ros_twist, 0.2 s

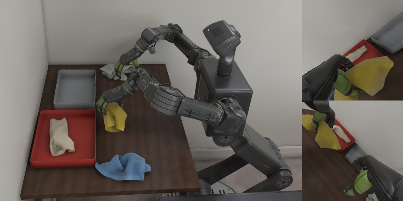R 415 -245 965, 1 -1 -100, 98 22 1, 69, tips 15 5 124, 21 89 125, 4 89 126, -13 90 121, -27 91 108. L 513 0 931, 17 0 -99, -99 -1 -17, 57, tips 14 -2 124, 21 -74 126, 4 -75 125, -13 -73 122, -27 -68 109. Base. Camera 534 1393 1935, -12 -82 -56, -99 11 6

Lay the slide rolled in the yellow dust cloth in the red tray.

right_twist: {linear: {x: 0.007, y: 0.000, z: -0.003}, angular: {x: 0.00, y: 0.01, z: 0.00}}
right_gripper: {position: 0.069}
right_thumb: {thumb_x: 0.000, thumb_y: 0.000, thumb_z: 0.000}
right_index: {index_x: 0.000, index_y: 0.000, index_z: 0.000}
right_middle: {middle_x: 0.000, middle_y: 0.000, middle_z: 0.000}
right_ring: {ring_x: 0.000, ring_y: 0.000, ring_z: 0.000}
right_little: {little_x: 0.000, little_y: 0.000, little_z: 0.000}
left_twist: {linear: {x: 0.005, y: 0.001, z: -0.004}, angular: {x: 0.00, y: 0.00, z: 0.00}}
left_gripper: {position: 0.042}
left_thumb: {thumb_x: 0.000, thumb_y: 0.000, thumb_z: 0.000}
left_index: {index_x: 0.000, index_y: 0.000, index_z: 0.000}
left_middle: {middle_x: 0.000, middle_y: 0.000, middle_z: 0.000}
left_ring: {ring_x: 0.000, ring_y: 0.000, ring_z: 0.000}
left_little: {little_x: 0.000, little_y: 0.000, little_z: 0.000}
cmd_vel: {linear: {x: 0.004, y: 0.000}, angular: {z: 0.00}}
